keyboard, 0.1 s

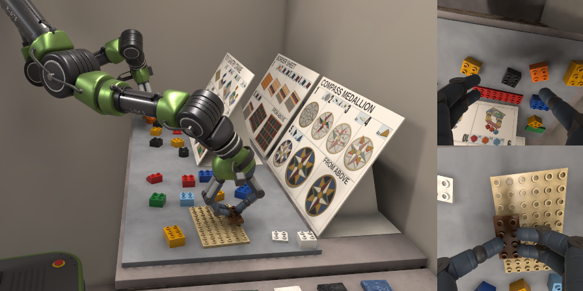R 42 455 822, 1 100 -1, -97 1 -22, 15, tips 0 -16 129, 12 16 130, -12 16 130. L -231 401 1495, 26 97 1, -20 5 98, 79, tips 0 49 145, 12 -48 147, -12 -48 147. Base. Camera 495, 1 34 94, 100 -3 0

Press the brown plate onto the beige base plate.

R> f4 x15 thumb 0 0 -1 index 0 -1 0 middle 0 -1 0
